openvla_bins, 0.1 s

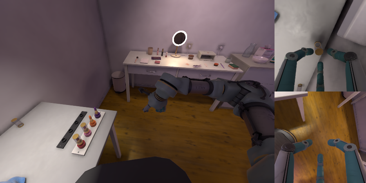R 82 87 582, -12 47 88, 83 -43 35, 49, tips 0 -33 146, 28 16 146, -28 17 146. L -797 350 362, -15 75 64, -74 34 -58, 43, tips 0 30 146, 25 -15 146, -26 -15 147. Base. Camera 587, 0 -77 -63

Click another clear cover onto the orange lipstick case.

128 128 128 128 128 128 89 128 128 128 128 128 128 128 128 128 129 132 130 128 128 128 78 128 128 128 128 128 128 128 128 128 128 128 128
